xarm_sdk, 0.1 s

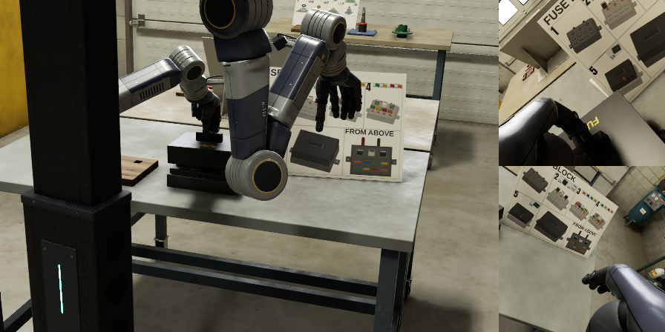R 334 -308 263, 0 0 -100, 100 0 0, 96, tips 15 -12 123, 21 106 124, 4 106 125, -13 107 122, -28 104 102. L 474 61 135, 5 1 -100, -98 -17 -5, 9, tips 15 -35 124, 24 -59 125, 7 -59 125, -10 -43 56, -22 -42 51. Base. Camera -1055 -798 680, 85 41 -34, 45 -89 3
right.set_servo_cartesian([334.4, -308.2, 262.9, -179.9, -0.1, 90.0])
right.set_gripper_position(850)
right.move_thumb(14.9, -12.0, 123.1)
right.move_index(21.1, 105.7, 124.2)
right.move_middle(3.9, 106.3, 125.3)
right.move_ring(-12.5, 106.7, 121.6)
right.move_little(-28.2, 104.4, 102.2)
left.set_servo_cartesian([474.1, 60.6, 134.8, -177.0, 0.1, -80.0])
left.set_gripper_position(79)
left.move_thumb(15.4, -34.7, 123.5)
left.move_index(23.6, -58.6, 125.0)
left.move_middle(6.6, -58.7, 125.1)
left.move_ring(-10.4, -43.2, 55.7)
left.move_little(-22.1, -42.1, 51.1)
base.move(0.0, 0.0, 0.0)

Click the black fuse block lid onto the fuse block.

right.set_servo_cartesian([334.4, -308.3, 262.9, -179.8, 0.0, 90.0])
left.set_servo_cartesian([474.3, 61.1, 133.2, -177.0, 0.0, -80.0])
left.set_gripper_position(0)
left.move_thumb(16.4, -51.4, 117.7)
left.move_index(22.6, -49.9, 122.1)
left.move_middle(6.0, -50.7, 121.7)
left.move_ring(-10.6, -43.5, 55.4)
left.move_little(-21.8, -42.1, 51.2)
base.move(0.2, 0.0, 0.0)
